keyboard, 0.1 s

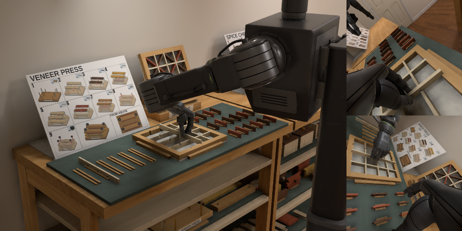R 238 542 1757, 0 100 0, -100 0 2, 81, tips 13 -11 103, 20 89 104, 5 90 105, -9 33 56, -18 32 50. L 43 654 1572, -1 100 -7, -71 -6 -70, 2, tips 12 -31 105, 18 -46 105, 4 -46 104, -8 -34 56, -18 -33 50. Base. Camera 705, 0 35 94, 100 0 0

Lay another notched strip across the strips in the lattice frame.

L> f2 x2
